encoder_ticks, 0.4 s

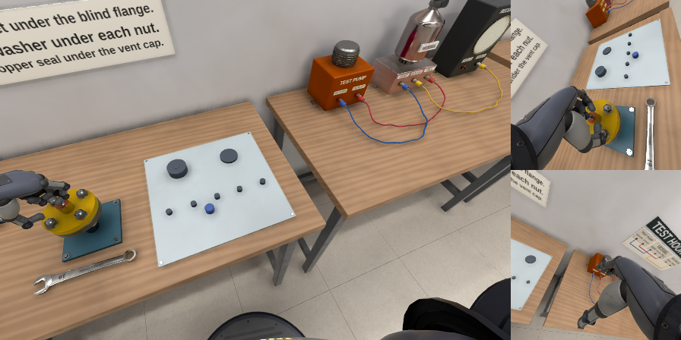R joints 132 60 -86 102 -86 97 -138, 479 -292 508, 0 0 -100, 100 0 0, 96, tips 15 -12 123, 21 106 124, 4 106 125, -13 107 122, -28 104 102. L joints 91 93 -101 116 100 -46 -25, 431 372 154, 0 0 -100, -75 66 0, 13, tips 17 -27 107, 17 -67 108, 6 -43 74, -10 -40 66, -21 -39 59. Torso joints 748. Camera 124 -13 606, 60 -10 -79, -17 -99 0
3544,2726,1071,3204,1069,3157,482,96,15,-12,123,21,106,124,4,106,125,-13,107,122,-28,104,102,3085,3104,898,3367,3189,1520,1767,13,17,-27,107,17,-67,108,6,-43,74,-10,-40,66,-21,-39,59,748

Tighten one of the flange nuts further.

3545,2725,1071,3203,1069,3157,482,96,15,-12,123,21,106,124,4,106,125,-13,107,122,-28,104,102,3063,3131,909,3437,2973,1549,2103,13,17,-27,107,17,-67,108,6,-43,74,-10,-40,66,-21,-39,59,748
